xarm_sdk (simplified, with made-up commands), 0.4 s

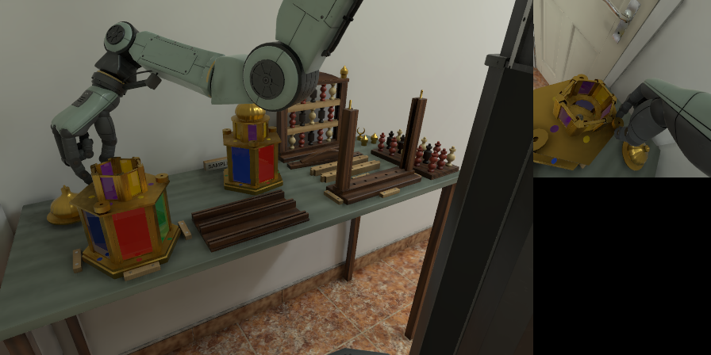R 632 -62 155, 1 1 -100, 54 84 2, 7, tips 14 37 149, 26 73 151, 8 54 84, -13 50 75. Base. Camera 201 469 423, 14 -89 -43, -99 -15 -1
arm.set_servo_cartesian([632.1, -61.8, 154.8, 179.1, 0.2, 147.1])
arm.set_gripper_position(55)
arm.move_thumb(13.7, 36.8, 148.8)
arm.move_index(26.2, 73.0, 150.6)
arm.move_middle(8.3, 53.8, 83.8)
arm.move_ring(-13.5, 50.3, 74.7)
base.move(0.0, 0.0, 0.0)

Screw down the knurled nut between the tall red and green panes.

arm.set_servo_cartesian([631.8, -61.8, 155.0, 179.1, 0.2, 147.0])
arm.set_gripper_position(95)
arm.move_thumb(19.9, 31.7, 148.7)
arm.move_index(20.6, 77.9, 150.3)
arm.move_middle(8.3, 53.7, 83.8)
arm.move_ring(-13.5, 50.2, 74.8)
